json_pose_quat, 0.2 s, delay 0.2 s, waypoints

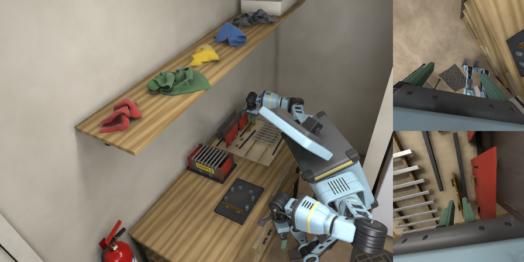R 212 -743 898, 2 -2 -100, 76 -65 3, 20. L 365 318 1085, 0 0 -100, 0 -100 0, 110. Base. Camera 643 1025 2275, 0 -79 -62, -98 11 -14
{"right": {"position": [0.212, -0.743, 0.898], "rotation": [0.015, 0.908, 0.418, 0.006], "gripper": 0.020}, "left": {"position": [0.365, 0.318, 1.085], "rotation": [0.000, -1.000, 0.000, 0.000], "gripper": 0.110}, "base": [0.000, 0.000, 0.000]}

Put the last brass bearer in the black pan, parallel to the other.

{"right": {"position": [0.213, -0.744, 0.875], "rotation": [0.013, 0.908, 0.419, 0.006]}, "left": {"position": [0.365, 0.318, 1.084]}}
